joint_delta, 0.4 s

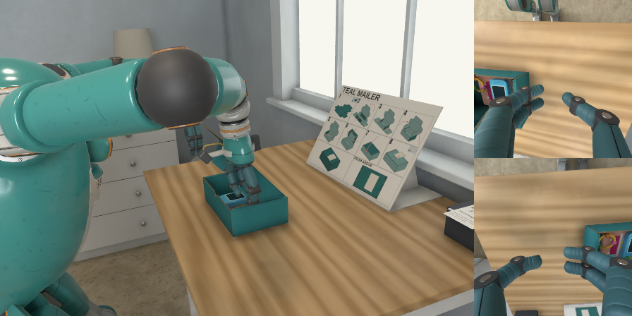R joints 105 79 -85 122 91 -75 -23, 441 -225 154, 10 0 -100, 1 100 0, 29, tips 0 -24 130, 12 22 131, -12 23 130. L joints 80 75 -56 118 92 -83 -29, 437 215 137, 2 -13 -99, 0 99 -13, 28, tips 0 23 145, 12 -22 147, -12 -22 146. Torso joints 434. Base. Camera 179 -933 524, 31 89 -34, 93 -35 -7

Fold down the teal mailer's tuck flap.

R527505523425576443418499t500500500i500500500m500501500 L498502502492506501487500t500500500i500500500m500500500 B500500500
